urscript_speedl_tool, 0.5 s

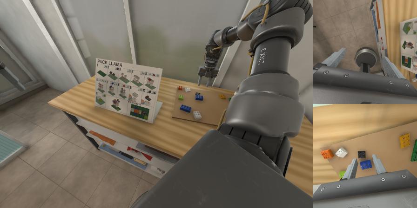R 326 396 624, 0 100 -1, 96 0 -27, 45. L -484 187 243, 0 100 0, 78 0 63, 110. Base. Head -39 43. Camera 489, 0 68 73, 100 0 0

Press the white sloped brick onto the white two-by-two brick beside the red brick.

speedl(in_tool([0.027, -0.130, 0.033, -0.01, 0.00, -0.74]), a=5) # right
rq_move(151) # right
speedl(in_tool([0.000, 0.000, 0.000, 0.00, 0.00, 0.00]), a=5) # left
rq_move(0) # left
set_base([0.000, 0.000, 0.000])
set_head([0.00, 0.00])
